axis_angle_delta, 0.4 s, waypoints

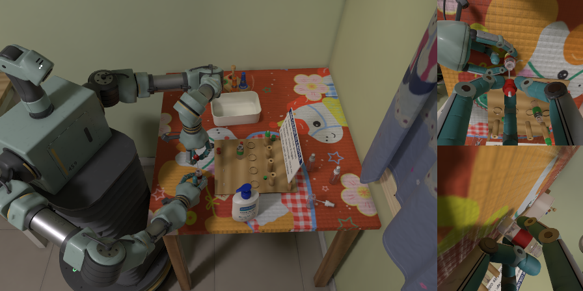R 385 210 23, -16 89 -43, -10 42 90, 30, tips 0 29 103, 20 9 153, -18 6 151. L 383 222 147, 0 1 -100, -90 43 0, 15, tips 0 15 146, 14 -8 146, -13 -7 146. Base. Camera 828 -375 1102, -32 55 -77, 88 48 -3

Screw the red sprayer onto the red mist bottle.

right position: 0.0 0.0 -0.3; rotation: -0.98 0.16 -0.13 0.4; gripper: 1.5; thumb: 0.0 0.0 -0.1; index: -1.9 -0.6 -0.7; middle: 1.7 -0.4 -0.7
left position: 0.0 0.1 -0.2; rotation: -0.08 0.00 -1.00 3.8; gripper: 0.0; thumb: 0.0 -0.8 -0.4; index: -0.9 0.7 -0.5; middle: 0.9 0.4 -0.5
base: 0.0 0.0 0.0
